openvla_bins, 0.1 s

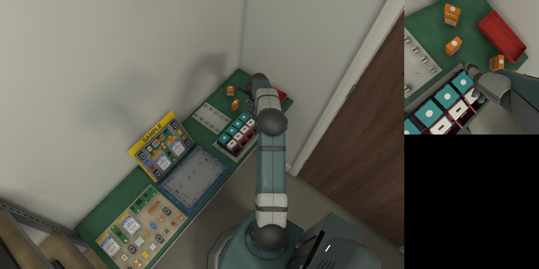R 212 -78 1411, -31 85 43, 48 -25 84, 0, tips 68 92 81, 23 71 100, 5 74 106. Base. Camera 2134, -5 -49 -87

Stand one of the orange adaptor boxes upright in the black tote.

131 127 130 128 134 136 0 127 129 128 128 128 128 128 128 128 128 128 128
